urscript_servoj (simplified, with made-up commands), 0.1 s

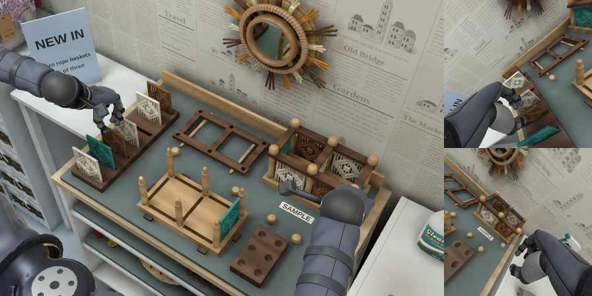R joints 83 75 -78 97 84 -59 8, 568 -396 1018, 1 0 -100, 96 26 1, 9, tips 15 30 124, 15 64 125, 6 44 74, -10 40 66, -21 39 59. L joints 81 58 -91 131 44 -83 86, 474 203 939, 0 0 -100, -99 -15 0, 20, tips 15 -29 125, 24 -64 125, 6 -65 126, -10 -41 66, -21 -39 59. Torso joints 687. Base. Camera -23 -618 1931, 48 43 -76, 68 -74 1
right: servoj([1.4560, 1.3018, -1.3562, 1.6976, 1.4644, -1.0284, 0.1452])
right: rq_move(230)
right: set_thumb([0.015, 0.030, 0.124])
right: set_index([0.015, 0.064, 0.125])
right: set_middle([0.006, 0.044, 0.074])
right: set_ring([-0.010, 0.040, 0.066])
right: set_little([-0.021, 0.039, 0.059])
left: servoj([1.4063, 1.0037, -1.5827, 2.2797, 0.7643, -1.4429, 1.4924])
left: rq_move(201)
left: set_thumb([0.015, -0.029, 0.125])
left: set_index([0.024, -0.064, 0.125])
left: set_middle([0.006, -0.065, 0.126])
left: set_ring([-0.010, -0.041, 0.066])
left: set_little([-0.021, -0.039, 0.059])
set_torso([0.687])
set_base([0.000, 0.000, 0.0000])

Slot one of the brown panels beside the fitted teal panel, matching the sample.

right: servoj([1.4539, 1.3018, -1.3576, 1.6982, 1.4627, -1.0254, 0.1461])
right: set_index([0.015, 0.063, 0.125])
right: set_middle([0.006, 0.043, 0.074])
left: servoj([1.3939, 1.0034, -1.6147, 2.2780, 0.7237, -1.4190, 1.5163])
left: rq_move(202)
set_torso([0.688])
set_base([0.000, 0.000, 0.0001])
